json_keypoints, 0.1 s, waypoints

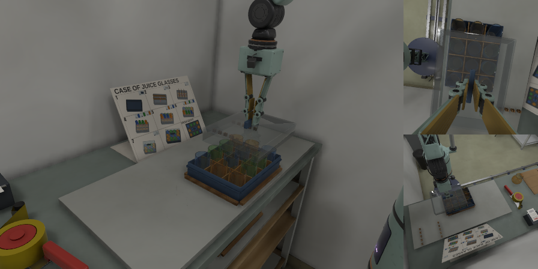R 607 -21 1049, 0 -2 -100, 100 0 0, 13. Camera 202 780 1363, 57 -72 -40, -77 -64 5
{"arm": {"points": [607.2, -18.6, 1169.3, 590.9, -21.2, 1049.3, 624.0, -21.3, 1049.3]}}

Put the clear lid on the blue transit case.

{"arm": {"points": [605.6, 44.8, 1163.6, 595.4, 44.7, 1043.6, 615.8, 44.7, 1043.6]}}
